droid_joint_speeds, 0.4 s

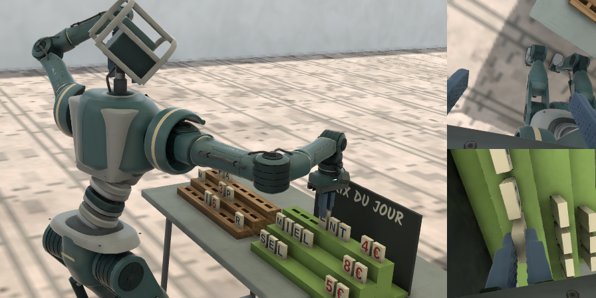R joints 90 95 -87 103 -89 92 -65, 341 -520 165, 0 0 -100, -95 30 0, 11. L joints 156 63 -106 116 136 -115 59, 268 277 434, 1 0 -100, 0 -100 0, 110. Torso joints 386. Base. Camera -1053 -1325 846, 72 62 -31, 66 -75 4

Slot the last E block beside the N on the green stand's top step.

[-0.04, 0.00, -0.03, 0.00, -0.01, -0.07, 0.00, 1.00, 0.00, 0.00, 0.00, 0.00, 0.00, 0.00, 0.00, 0.00, 0.000, 0.000, 0.000, 0.000]
